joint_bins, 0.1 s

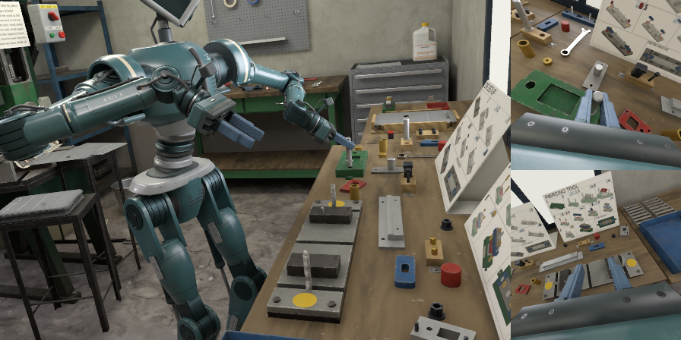R joints 66 74 -58 131 53 -58 -132, 496 -240 294, 79 24 -56, 27 -96 -3, 44. L joints 20 71 -53 134 1 -87 -82, 409 363 104, 68 44 -59, 55 -84 0, 15. Torso joints 462. Base. Camera 1034 -907 502, -60 74 -31, 79 60 -12

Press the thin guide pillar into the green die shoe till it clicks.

128 128 128 128 128 128 128 101 127 127 127 127 126 128 129 0 128 128 128 128
